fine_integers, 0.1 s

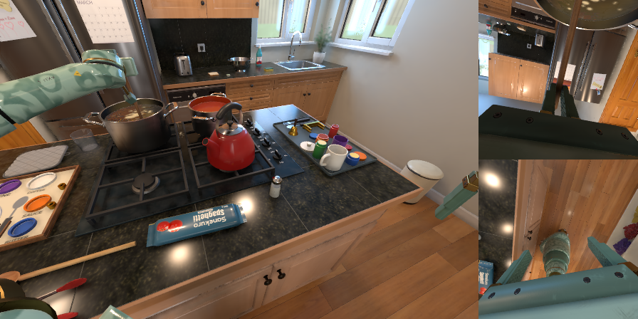R 412 -296 239, 0 0 -100, -35 -94 0, 110. L 606 630 376, 73 67 -13, -67 74 1, 11. Base. Head 21 39. Camera 135 30 505, 73 27 -63, 35 -94 0
41189,-29608,23901,30899,-5514,-38,11000,60599,62962,37550,-6221,16218,5509,1100,0,0,0,3600,6809

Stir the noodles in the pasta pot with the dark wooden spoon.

41176,-29597,23897,30902,-5515,-42,11000,64251,65069,37590,-6199,16223,5496,0,7,0,-3,3597,6809
